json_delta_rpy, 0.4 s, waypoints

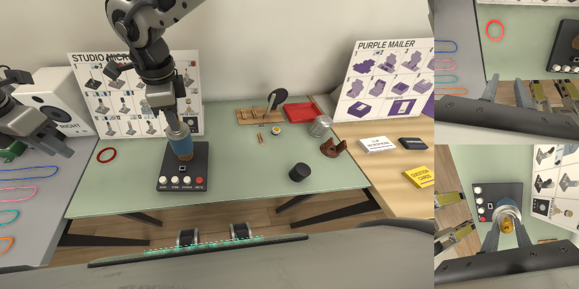R 392 76 200, 0 0 -100, 100 10 0, 30. L 330 340 191, 0 0 -100, -26 -97 0, 32. Base. Head -6 55. Camera 112 -8 475, 57 -6 -82, -11 -99 0

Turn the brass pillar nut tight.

{"right": {"position": {"x": -0.1, "y": -0.1, "z": -0.3}, "rotation": {"roll": 0.0, "pitch": 0.0, "yaw": 2.2}, "grip": 0.37}, "left": {"position": {"x": -0.3, "y": 0.2, "z": 0.0}}}
